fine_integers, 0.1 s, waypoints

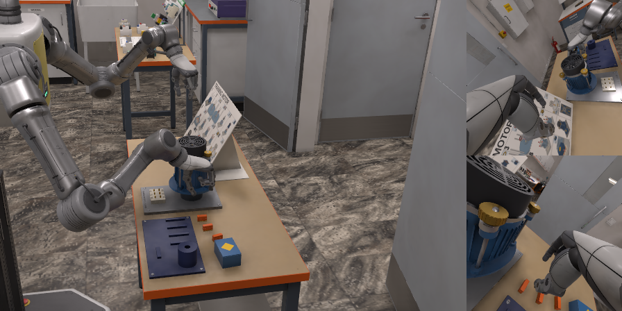R 593 -145 118, 14 2 -99, 98 15 14, 26, tips 14 21 134, 17 81 135, 7 47 80, -11 44 72. L 589 253 306, 0 -1 -100, -62 78 0, 26, tips 14 -22 134, 16 -80 135, 7 -47 80, -11 -43 71. Base. Camera 335 -1644 963, 21 88 -43, 98 -22 4
59286,-14528,11769,19814,23173,1650,2616,1381,2141,13375,1663,8076,13524,699,4677,8003,-1070,4361,7170,58910,25295,30591,10371,-29638,78,2606,1379,-2153,13417,1645,-8036,13540,650,-4721,8005,-1062,-4334,7126,0,0,0

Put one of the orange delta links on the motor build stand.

59344,-14829,8128,21186,21632,1703,2612,1426,2107,13382,1656,8091,13522,709,4675,8003,-1069,4361,7182,58914,25270,30623,10371,-29639,82,2599,1365,-2164,13416,1608,-7984,13538,629,-4747,7947,-1063,-4335,7110,-21,-18,0
